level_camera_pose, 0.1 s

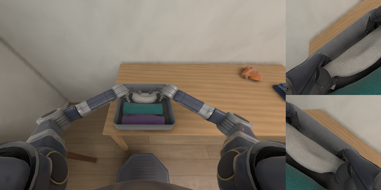R 109 596 439, -9 100 -1, -3 1 100, 31, tips 15 26 124, 21 70 125, 4 72 125, -13 66 121, -28 68 110. L -85 596 440, 9 100 -1, -6 -1 -100, 25, tips 15 -28 124, 21 -68 126, 4 -68 125, -13 -63 122, -28 -64 109. Base. Head 0 52. Camera 1424, 0 79 62, 100 0 0
R527649360491600499497501600031t500500500i500500500m500500500r500500500l500500500 L479649360509600499494499400025t500500500i500500500m500500500r500500500l500500500 B500500500 E500500

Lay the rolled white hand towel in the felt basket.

R527649359491600499496501600042t500493500i500504500m500502500r500508500l500509500 L479649359509600499494499400035t500505500i500498500m500497500r500492500l500491500 E501500
